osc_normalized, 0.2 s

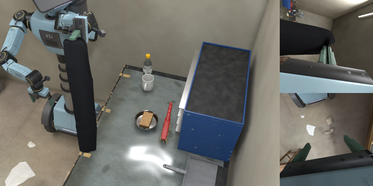R 447 82 168, 0 0 -100, 0 100 0, 110. L 596 469 834, 96 14 24, -24 -4 97, 4. Camera 1439 1000 1569, -65 -20 -73, -30 96 0

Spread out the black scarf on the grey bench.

[0.000, 0.000, 0.000, 0.000, 0.000, 0.000, -1.00, 0.212, 0.000, -0.012, 0.022, -0.107, -0.001, 0.93]
